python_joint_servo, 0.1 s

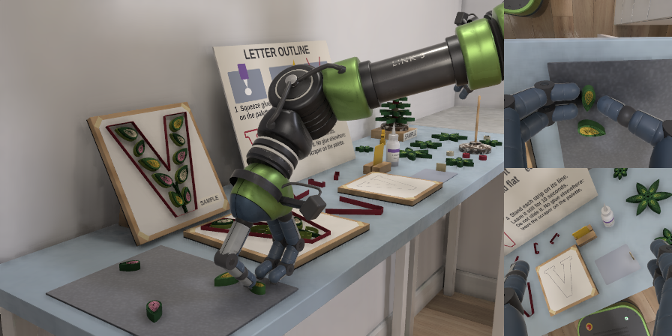R joints 13 -26 118 59 -63 66, 446 -188 205, 63 5 -78, -22 -95 -24, 126, tips 0 -75 146, 12 74 147, -12 74 147. L joints 31 -10 83 -46 -59 -98, 324 456 13, 0 7 -100, -5 100 7, 17, tips 0 18 129, 12 -17 130, -12 -17 131. Torso joints 799. Base. Camera -153 919 330, 70 -67 -24, -69 -72 -1
right.servo_j([0.218, -0.450, 2.056, 1.036, -1.103, 1.157])
right.gripper.move(0.126)
right.move_thumb(0.000, -0.075, 0.146)
right.move_index(0.012, 0.074, 0.147)
right.move_middle(-0.012, 0.074, 0.147)
left.servo_j([0.537, -0.175, 1.454, -0.805, -1.026, -1.711])
left.gripper.move(0.017)
left.move_thumb(0.000, 0.018, 0.129)
left.move_index(0.012, -0.017, 0.130)
left.move_middle(-0.012, -0.017, 0.131)
torso.move(0.799)
base.move(0.000, 0.000, 0.000)

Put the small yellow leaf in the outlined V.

left.servo_j([0.535, -0.174, 1.448, -0.808, -1.023, -1.706])
left.move_thumb(0.000, 0.017, 0.129)
left.move_index(0.012, -0.016, 0.131)
left.move_middle(-0.012, -0.016, 0.131)
